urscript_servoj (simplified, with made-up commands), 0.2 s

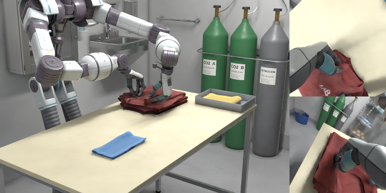R joints 72 33 -87 118 49 -49 14, 474 127 71, 2 7 -100, 26 96 7, 6, tips 22 45 154, 30 71 154, 6 72 155. L joints 84 30 -83 84 81 -91 52, 638 70 87, -75 1 -66, -66 1 75, 0, tips 22 -43 155, 31 -64 155, 6 -63 156. Torso joints 527. Base. Camera 1875 -1728 764, -56 78 -29, 81 58 0
right: servoj([1.2616, 0.5747, -1.5251, 2.0640, 0.8490, -0.8593, 0.2373])
right: rq_move(242)
right: set_thumb([0.022, 0.045, 0.154])
right: set_index([0.030, 0.071, 0.154])
right: set_middle([0.006, 0.072, 0.155])
left: servoj([1.4593, 0.5270, -1.4456, 1.4605, 1.4058, -1.5812, 0.9125])
left: rq_move(255)
left: set_thumb([0.022, -0.043, 0.155])
left: set_index([0.031, -0.064, 0.155])
left: set_middle([0.006, -0.063, 0.156])
set_torso([0.527])
set_base([0.000, 0.000, 0.0000])

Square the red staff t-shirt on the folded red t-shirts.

right: servoj([1.2610, 0.5745, -1.5251, 2.0641, 0.8482, -0.8591, 0.2380])
right: rq_move(241)
right: set_thumb([0.023, 0.044, 0.154])
left: servoj([1.4599, 0.5151, -1.4447, 1.4310, 1.4109, -1.5865, 0.8957])
left: set_thumb([0.024, -0.065, 0.147])
left: set_index([0.029, -0.049, 0.149])
left: set_middle([0.007, -0.054, 0.152])
